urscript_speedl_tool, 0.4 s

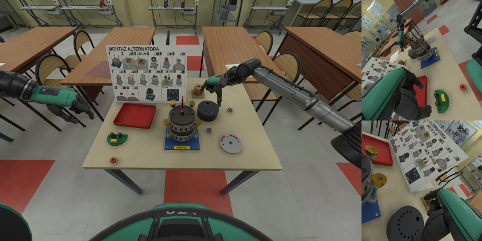R 140 419 479, -4 100 1, -63 -3 78, 72, tips 15 -12 123, 15 106 123, 7 44 75, -10 40 66, -21 39 59. L -347 355 293, 9 100 2, -96 9 -26, 26, tips 15 -18 124, 15 -75 126, 7 -43 74, -10 -40 66, -22 -39 60. Base. Head 0 48. Camera 1365, 0 78 63, 100 0 0

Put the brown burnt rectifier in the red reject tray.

speedl(in_tool([0.000, 0.000, 0.000, 0.00, 0.00, 0.00]), a=5) # right
rq_move(64) # right
set_thumb([0.000, 0.000, 0.000]) # right
set_index([0.000, 0.000, 0.000]) # right
set_middle([0.000, 0.000, 0.000]) # right
set_ring([0.000, 0.000, 0.000]) # right
set_little([0.000, 0.000, 0.000]) # right
speedl(in_tool([-0.010, -0.101, -0.017, 0.09, 0.12, -0.02]), a=5) # left
rq_move(186) # left
set_thumb([0.000, 0.000, 0.000]) # left
set_index([0.000, 0.000, 0.000]) # left
set_middle([0.000, 0.000, 0.000]) # left
set_ring([0.000, 0.000, 0.000]) # left
set_little([0.000, 0.000, 0.000]) # left
set_base([0.000, 0.000, 0.000])
set_head([0.00, 0.00])
